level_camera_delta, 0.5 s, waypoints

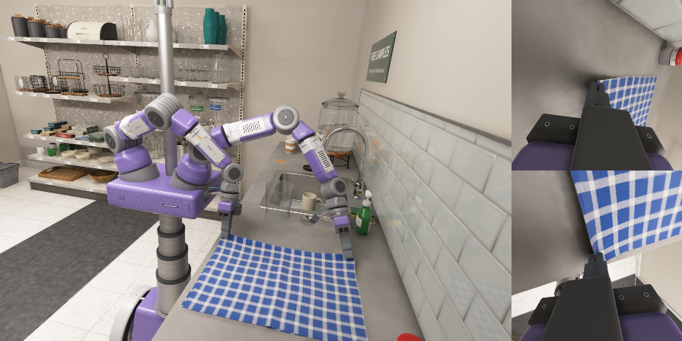R -79 554 859, -6 97 -25, -22 -26 -94, 3. L 335 553 769, 18 79 -58, -28 -53 -80, 2. Camera 584, 2 34 94, 100 -5 0

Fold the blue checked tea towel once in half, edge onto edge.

R500500500500500500526 L500500500500500500540
